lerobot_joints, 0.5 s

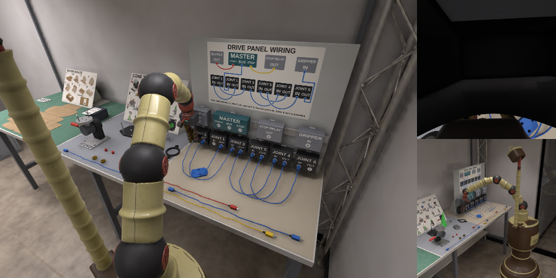R joints -38 34 13 72 -6 51 27, 637 449 82, 19 5 -98, 25 -97 0, 17. Torso joints 103. Base. Camera -60 -323 736, 62 58 -54, 67 -74 -3
{"j1.pos": -38.0, "j2.pos": 33.9, "j3.pos": 12.7, "j4.pos": 72.3, "j5.pos": -5.7, "j6.pos": 50.5, "j7.pos": 26.8, "grip.pos": 13, "t1.pos": 102.7, "forward.pos": 0.0, "left.pos": 0.0, "turn_left.pos": 0.0}

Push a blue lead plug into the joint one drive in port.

{"j1.pos": -38.5, "j2.pos": 31.6, "j3.pos": 13.0, "j4.pos": 74.2, "j5.pos": -5.8, "j6.pos": 50.7, "j7.pos": 27.4, "grip.pos": 18, "t1.pos": 102.7, "forward.pos": 0.1, "left.pos": 0.0, "turn_left.pos": 0.0}
